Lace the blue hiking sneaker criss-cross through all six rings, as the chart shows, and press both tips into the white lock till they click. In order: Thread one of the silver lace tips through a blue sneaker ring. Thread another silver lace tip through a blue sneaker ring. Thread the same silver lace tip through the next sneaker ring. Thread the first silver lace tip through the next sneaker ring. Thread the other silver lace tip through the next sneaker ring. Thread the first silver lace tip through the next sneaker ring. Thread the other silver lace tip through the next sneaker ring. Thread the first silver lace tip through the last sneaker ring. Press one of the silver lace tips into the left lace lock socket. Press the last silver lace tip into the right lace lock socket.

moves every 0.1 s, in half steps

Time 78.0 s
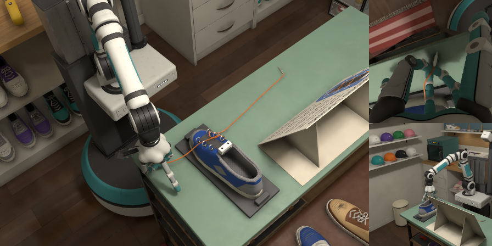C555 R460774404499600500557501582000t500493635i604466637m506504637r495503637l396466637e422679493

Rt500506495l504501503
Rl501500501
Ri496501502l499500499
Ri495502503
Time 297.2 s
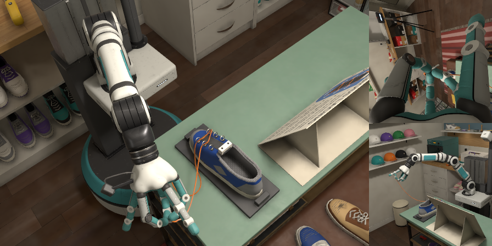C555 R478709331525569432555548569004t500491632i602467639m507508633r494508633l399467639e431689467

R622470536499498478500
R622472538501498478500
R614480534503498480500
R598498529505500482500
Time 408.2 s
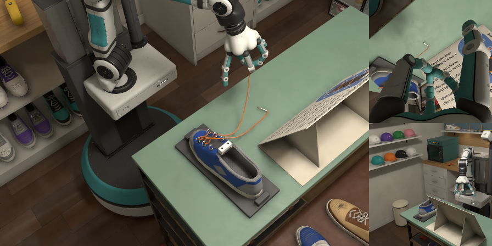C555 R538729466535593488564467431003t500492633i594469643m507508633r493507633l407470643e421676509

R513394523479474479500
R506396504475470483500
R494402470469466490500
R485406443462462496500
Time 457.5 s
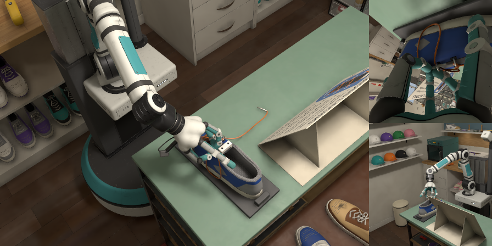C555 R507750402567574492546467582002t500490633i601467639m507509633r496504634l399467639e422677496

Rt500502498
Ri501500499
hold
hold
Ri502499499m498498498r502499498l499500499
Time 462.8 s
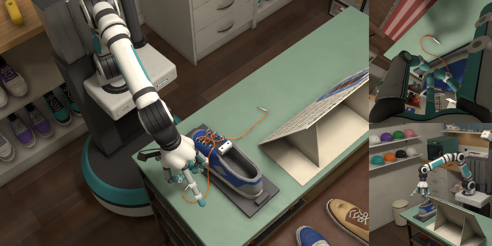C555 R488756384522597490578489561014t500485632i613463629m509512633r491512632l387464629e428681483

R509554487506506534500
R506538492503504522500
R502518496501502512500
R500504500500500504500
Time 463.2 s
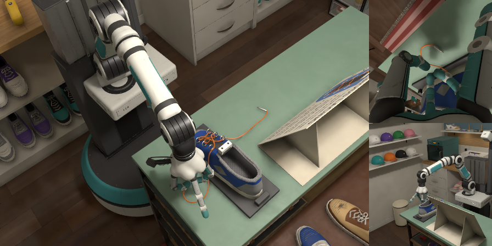C555 R489763383507599492581499559014t500485632i613463629m509512633r491512632l387464629e434686476

hold
hold
hold
R496508502502514500500t500498500m501502500r499501500
R492520502506532502500t500495500m503505500r497504500
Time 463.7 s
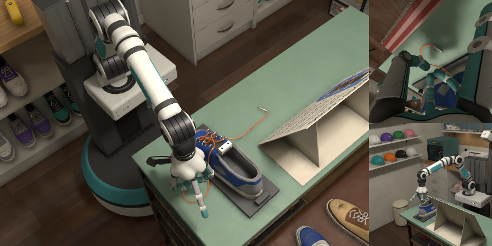C555 R488764383507599492583498556015t500485632i613463629m509512633r491512632l387464629e435686475

R486538505510556503500t500495500
R480552505512574503500m502503500
R482552505510568505500
R486540505506550506500
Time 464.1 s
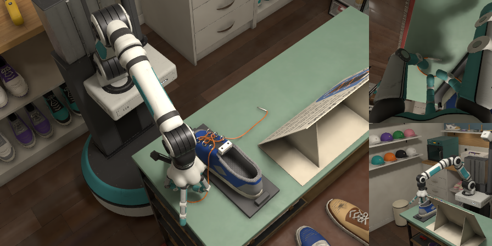C555 R485774384502600498599498511024t500480632i613463629m512516633r488516632l387464629e436688472

R492530504502526502500
R494520504500508500500
R492510504500502500500
R492504506
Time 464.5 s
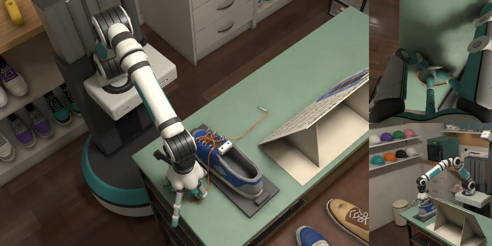C555 R484779385500600499600500499024t500480632i613463629m512516633r488516632l387464629e436689471

R490500509
R489498511
R490498507
hold
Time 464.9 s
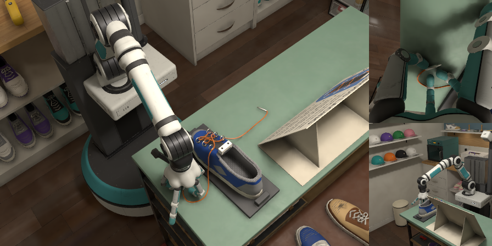C555 R482779386501600499600499499024t500480632i613463629m512516633r488516632l387464629e435687473

R500500498
R504498496
R506498496
R504498498
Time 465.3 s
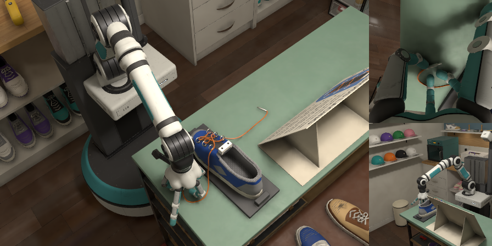C555 R483779385500600499600500499024t500480632i613463629m512516633r488516632l387464629e436688472

hold
R500498500
hold
hold
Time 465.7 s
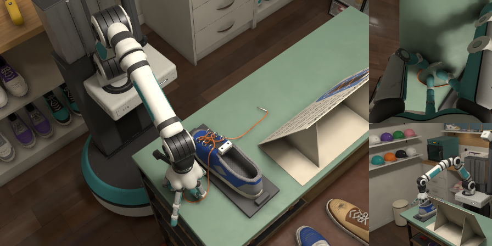C555 R483779385500600499600500499024t500480632i613463629m512516633r488516632l387464629e436688471

hold
R496498502500504500500t500503500m498497500r502498500
R494498502500510500500t500502499i499501501m499498499r501499499l501500501
R490498501500516500500t500501500m499499500r501499500l500499500
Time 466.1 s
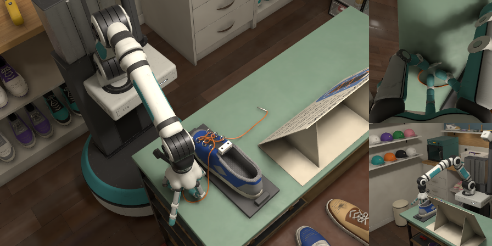C555 R482779385500600499600500494021t500482632i613464630m511515632r489515632l387464629e436688472

R490500501500520500500m500499500
R494500502500514500500t500502499i498500502m499498499r501498499l501500501
R496500502t500500501i501499499m499500500r500500501l500500499
R498500500500502500500t500502499i499500501m499499499r501499499l501501501
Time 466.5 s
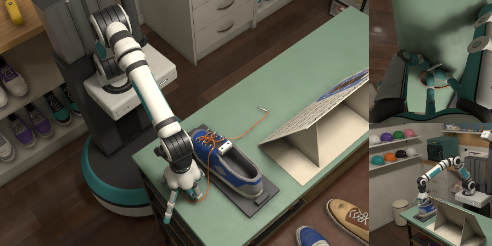C555 R482780385500600499599500486019t500483632i612464630m510514632r490514632l388463630e435688472

Rt500500501i501500499m500500501r500500501l499500499
Rt500501499m499499499r501499499
Rt500502499i497501502m498498499r502498499l501500500
Rt500503498i495502504l504501503
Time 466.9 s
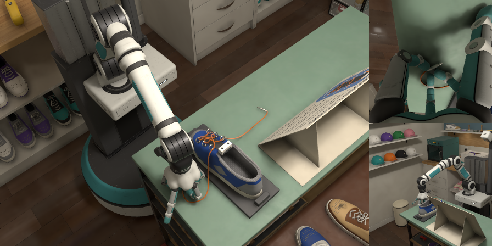C555 R482780385500600500599500485016t500484631i609465632m509513631r491513631l392465633e435688472

Rt500502499i494502505m499498499r501498499l505502504
Ri495501504l503501502
R498500500t500501500i496501503l501500500
Ri496501503m499499500r501499500l499500499
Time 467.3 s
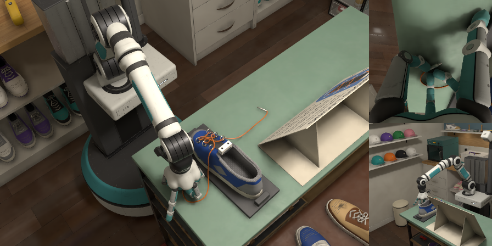C555 R482779385500600500599500485013t500486630i606466635m508511631r491512631l401468641e436688471

hold
Rt500501500
Rm499499500r501499500l496499497
Rt500501500
Rt500501500
Rm499499500r501499500
Rt500501500
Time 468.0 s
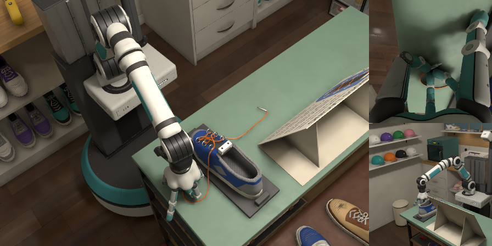C555 R482779385500600501599500485009t500488630i605466636m507510631r493510631l402468641e436688471

hold
Rt500501500m499499499r501499499
hold
R498498500500500500500t500501500
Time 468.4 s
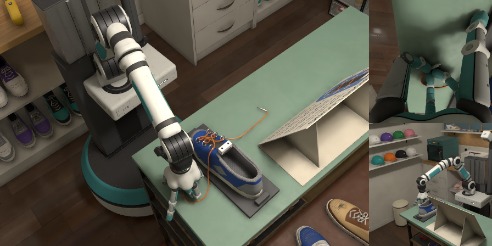C555 R482779385500600501599500485008t500489630i605466636m507509631r493510631l402468641e436688471

hold
Ri498501501m499499500r501499500
hold
hold
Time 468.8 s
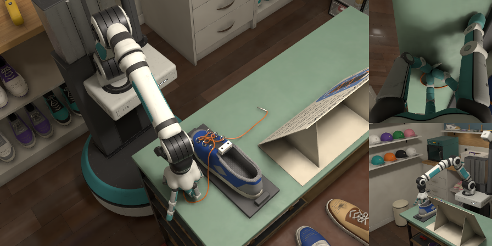C555 R481779386500600502599501485006t500489630i602467638m507509631r493509631l402468641e436689471

R498500498496500498500i501500499
R498502496494500498500t500499501i502499498m500501500r500501500
Rt500497502i505498496m501503501r499502501l491497493
Rt500496502i508497493m502504501r498503501l485495487
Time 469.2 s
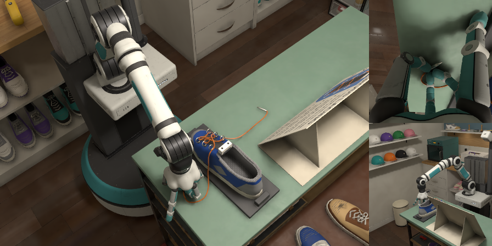C555 R481779385500600500599500485009t500488632i605466636m508510632r492510632l400468640e436688471

hold
Ri507497494
Ri506498494l493498494
Ri504499496l493498494
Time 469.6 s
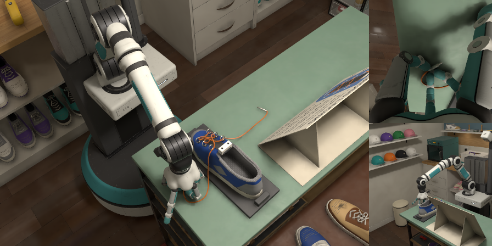C555 R481780385500600500599500485014t500485632i612464630m509512632r491512632l390465632e435688472

Rl496499496
Rt500501500m499499500r501499500l498499498
Rt500505500m497496500r503496500
hold
Rt500505500m497496500r503496500
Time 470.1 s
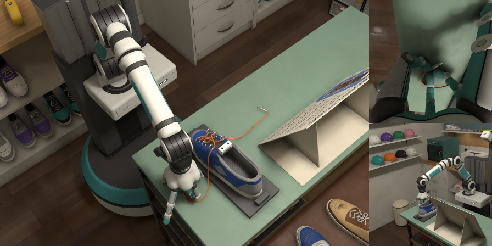C555 R481780385500600499599500485007t500489632i613463629m507510633r493509633l388464630e435688472

Rt500505500m497496500r503496500
Rt500503500m497496500r504496500
R498500500t500499500m500500499r505495501
Rr505494500
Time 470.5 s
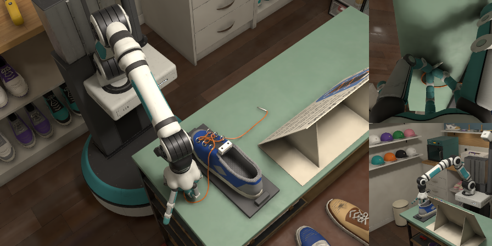C555 R482779385500600499599499485003t500492633i613463629m507508634r494507634l387463629e435688472

Rt500503498i499500501m497498497r502498497
Rt500506497i495501504m495495497r502498496l503501502
Ri494502505r502499496l506502505
Ri494502505l507502506
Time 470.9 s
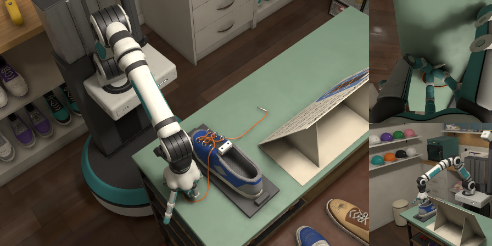C555 R481779385500600499599499485002t500491633i609464632m507509634r495505633l392465633e435688472

Ri494502505l504501504
Ri494502505l502501501
Ri494502505
Ri494502504l503501502
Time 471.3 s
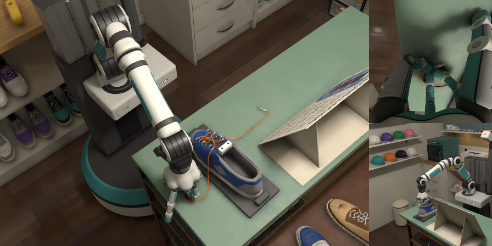C555 R481779385500600499599500485002t500492633i606466635m507509634r495505633l398467638e435688472

R498496500i494502504l506502504
R498488500
R498478502i494502504
R498470502t500503498i494502504m497496497r502499498
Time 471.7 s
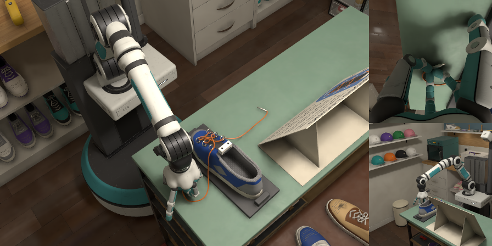C555 R481777385500600500599500485002t500492633i600467639m507509634r495505633l403469641e435688472

R498474500i497501502l499500499
R498480500i501500500l497499498
Ri503499498
Rl497499498
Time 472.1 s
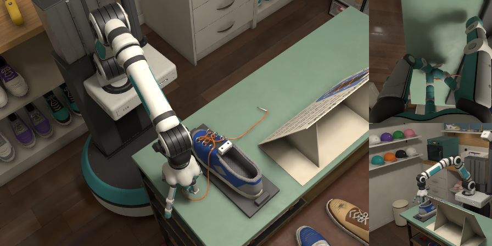C555 R481773385500600499599500485002t500492633i599468640m507509634r495505633l401468640e435687473

Ri502499499l498499498
Ri502499499
hold
Ri501500499l499500499
R498496500498498500500
R496482494496496498500
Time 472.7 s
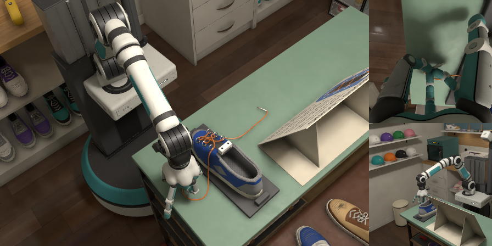C555 R481773385500600499599500485002t500492633i602467638m507509634r495505633l399467638e435687473

R493464486490492497500i499500500
R487438475482484495500i499500500
R482418465476478493500
R480404459472476491500
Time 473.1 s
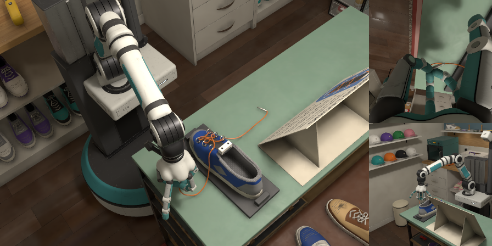C555 R479760379505599487600495497002t500492633i601467638m507509634r495505633l399467638e431684478

R482402457470476494500
R480402457468476496500
R482402459468476496500
R486400461468474498500
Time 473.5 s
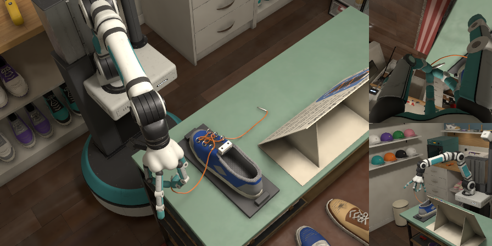C555 R476738369514593465598492517002t500492633i601467638m507509634r495505633l399467638e426681484

R492402468468472502500
R513406487472466503500
R532408504474460507500
R549408519475452513500l500500501
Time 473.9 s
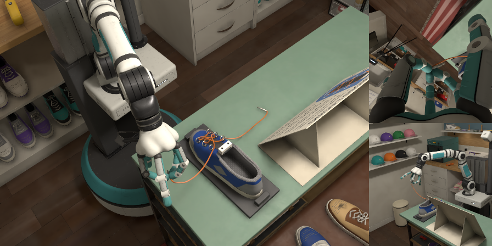C555 R479717364522584451590502543002t500492633i601467638m507509634r495505633l399467638e425680488

R562404531475448517500t500504497i499501501m496495496l501500501
R566402535473448519500i498501502r503498497l503501502
R566404533473448519500i497501502l505501503
R568412533475450517500i495501503l505501503
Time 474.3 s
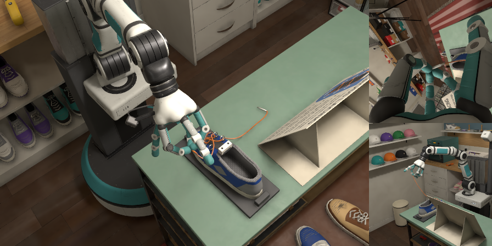C555 R492698370530579446568522570002t500492633i600468639m507509634r495505633l401468639e427679489

R574426534475452515500i495501503l504501503
R584450538479458513500i496501503l503501502
R592470539485464511500i497501502l502501501
R592486533488468507500l502501501
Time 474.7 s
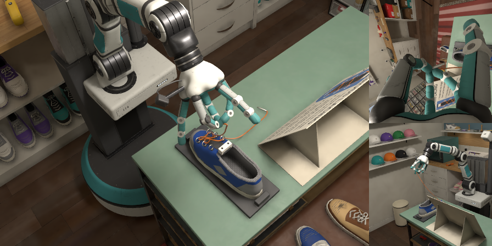C555 R510685378539573445537542583002t500492633i595469642m507509634r495505633l405469642e432681487

R583498522490472505500
R568516496494482504500
R551534471498492502500
R540548452502496500500
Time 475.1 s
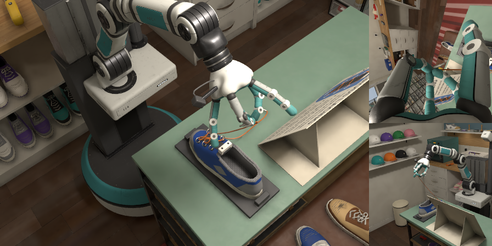C555 R528686380545573448521549585002t500492633i594469643m507509634r495505633l406470643e441685481

R533552446502500500500i501500499m497496496r502499498l499500499
R529554446502504500500t500503498i504499498m497496497l496499498
R526550455504506498500i506498497l494498497
R517546475512512495500i506498497l494498497
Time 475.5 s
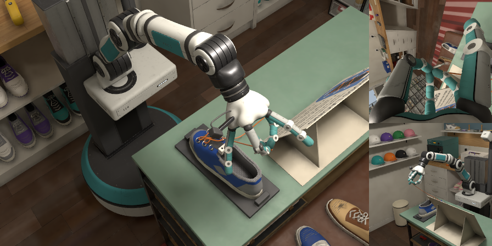C555 R537700367544574449522546586002t500492633i597468641m507509634r494505633l403469641e449694471

R506542498518520491500i503499498
R497536516521526487500i502499498l498499498
R491530528523530487500i502499498l498499498
R490532531523532487500i501500499l499500499
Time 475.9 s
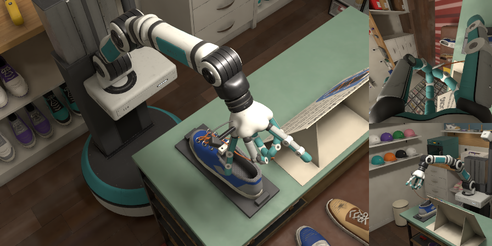C555 R537709370541578453541530586002t500492633i601467639m507509634r494505633l399467639e448693472

R488532531523532487500
R485530529521528489500t500504497i499501501m496495496r503498498l502501501
R485528525520526491500i497501502l503501502
R485528523520528491500i496501503l504501503
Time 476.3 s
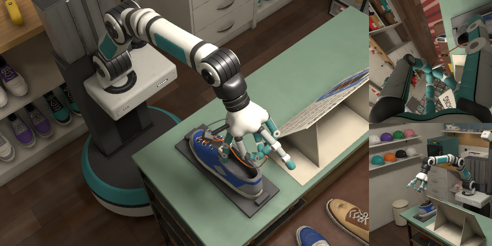C555 R535715375539581457560513579002t500492633i601467639m507509634r495505633l400468639e445689477

R483526523520528493500i495502503r503498497l505501503
R483524521518526493500i496501502
R485524519516524493500
R489518515512518495500i498501501l502501501
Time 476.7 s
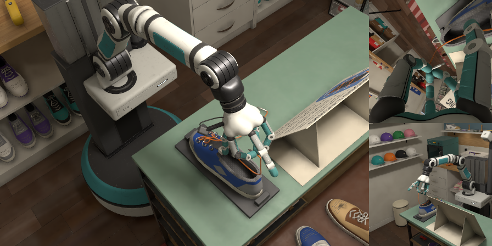C555 R532722380535585461576499565002t500492633i595469642m507509634r495505633l405469642e443687480

R491510511508512498500
hold
R496500502t500503498i502499499m497496497r502499499l498499499
Ri504498498l496499498
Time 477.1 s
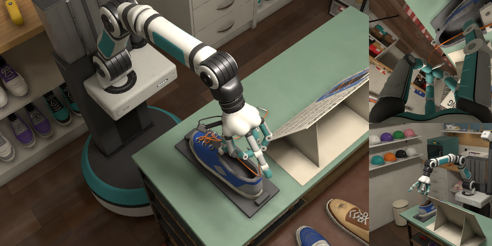C555 R531724382534586462580495559002t500492633i594470642m507509634r495505633l406469642e442686480

Ri505498497l495498497
Ri504499497r502499498l495499497
Ri503499498
Rl498499498
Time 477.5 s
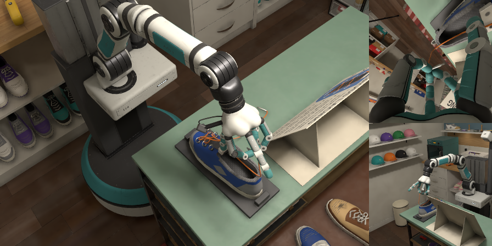C555 R531724382534586462580495559002t500492633i600468639m507509634r494505633l400468639e442686480

Ri502499499
Rl499499499
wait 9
R492498504
R489498511498496500500
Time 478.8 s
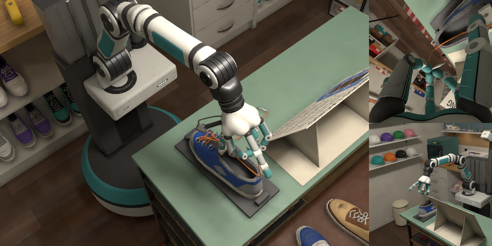C555 R530724382534586462580495560002t500492633i601467638m507509634r494505633l399467638e442686481

R481496519496492502500
R473498527496492504500
R471498530496490504500
R471500530496488504500
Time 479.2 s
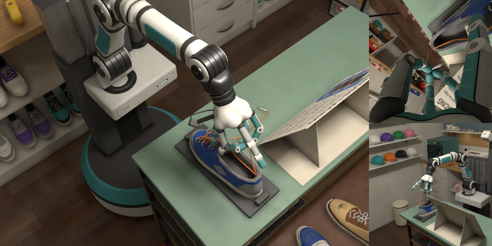C555 R525724388534586462575499566002t500492633i601467638m507509634r494505633l399467638e437682487

R471506528496486506500
R471514526494486506500
R475522523492484506500
R477526521490482507500
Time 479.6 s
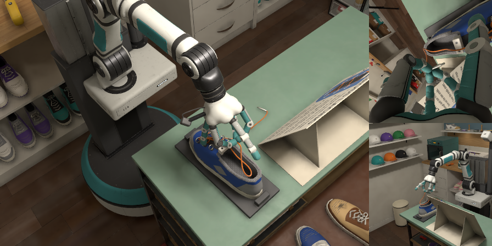C555 R520728394535585461567506574002t500492633i601467638m507509634r494505633l399467638e431679493

R479528519492484506500
R481526517492486504500
R485520513494488504500
R488512509496492502500
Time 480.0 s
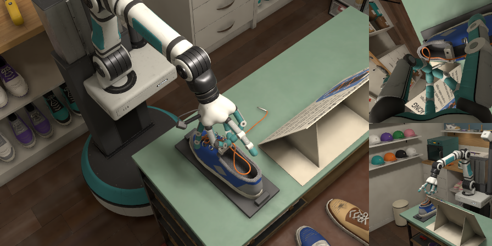C555 R517734397536585460559513580002t500492633i601467638m507509634r494505633l399467638e427678497

hold
hold
hold
hold
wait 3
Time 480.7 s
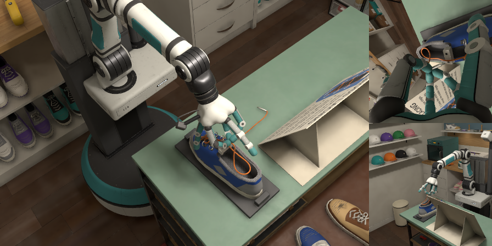C555 R517734397536584460558513580002t500492633i601467638m507509634r494505633l399467638e426677498

R492502504496496496500
R484508509491490488500
R475516515485484479500
R469524520481480473500
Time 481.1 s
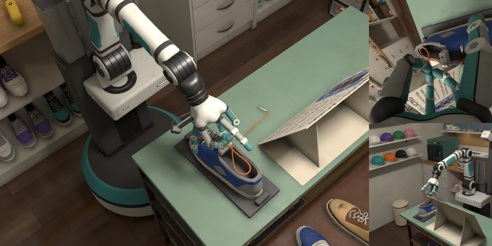C555 R514737399549576457552514584002t500492633i601467638m507509634r494505633l399467638e421676503

R471524518483482475500
R476524509487488483500
R484524503493494490500
R490520501498498496500
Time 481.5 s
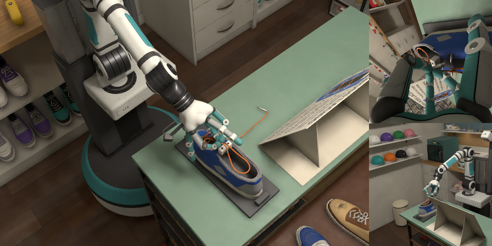C555 R510742401560566456547515587002t500492633i601467638m507509634r494505633l399467638e416676510

R494514498
R496508498
hold
hold
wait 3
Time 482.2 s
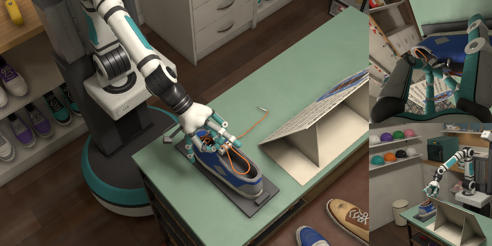C555 R509744401560566456547515587002t500492633i601467638m507509634r494505633l399467638e416676510

R496502502
R494504502502500500500
R492506502506500500500
R490510503508502502500
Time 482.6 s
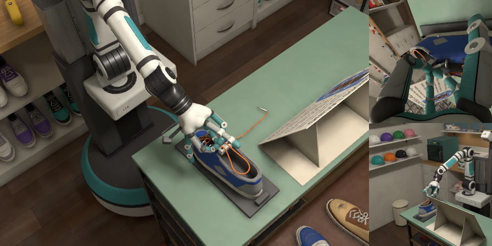C555 R509745401560567457547514587002t500492633i601467638m507509634r494505633l399467638e416676509

R490512503510502505500
R492510502513504509500
R494510502515504513500
R496510502515504515500
